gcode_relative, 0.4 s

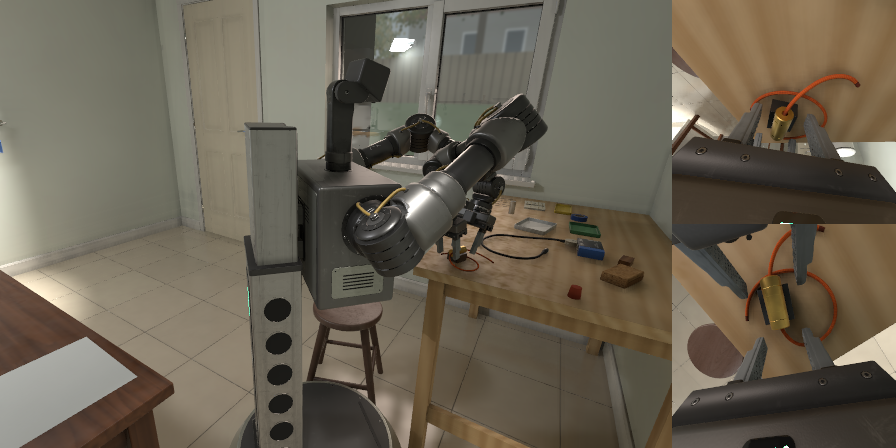R 431 55 38, 25 7 -97, 30 -95 0, 50. L 505 78 39, -37 -12 -92, 30 -95 0, 60. Base. Camera -201 -798 459, 28 90 -32, 96 -29 3

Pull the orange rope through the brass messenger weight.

T1 G91 G1 X-2.6 Y-0.4 Z11.8 A0.0 B0.0 C0.0 S50.5
T2 G91 G1 X4.5 Y1.6 Z10.8
